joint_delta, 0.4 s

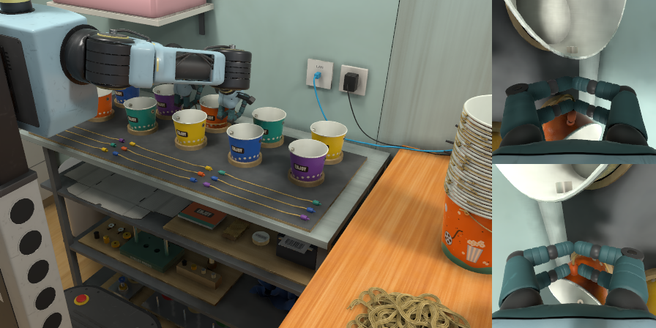R joints 77 33 -98 74 -119 48 57, 652 -163 71, 50 9 -86, -87 7 -50, 0, tips 19 -7 108, 19 7 108, -19 12 109, -19 -12 109. L joints 74 1 -94 53 -133 66 65, 650 13 78, 53 10 -84, 85 -2 53, 0, tips 19 4 110, 19 -7 111, -19 -7 110, -19 6 109. Torso joints 647. Base. Camera -575 -930 707, 75 44 -50, 52 -86 1

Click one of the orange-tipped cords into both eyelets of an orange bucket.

Rt500500500i500499500m500497498r500503498 L503460493459493551542500t500497498i500507495m500506496r500494497 B500500500
